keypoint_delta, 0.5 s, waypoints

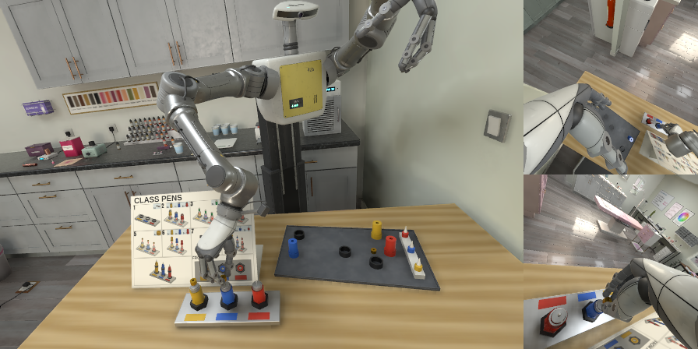R -157 479 498, 0 100 0, -72 0 -70, 8, tips 17 38 134, 26 62 136, 7 63 136, -11 46 62. L 251 7 604, -67 73 13, -52 -59 62, 104, tips 9 10 133, 25 -112 135, 6 -113 135, -11 -113 131. Base. Camera 593, -5 40 91, 99 12 0

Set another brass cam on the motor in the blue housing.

R503509504495500484501499503t499505499i499498499m500498499r500499504 L500500500 B500500500
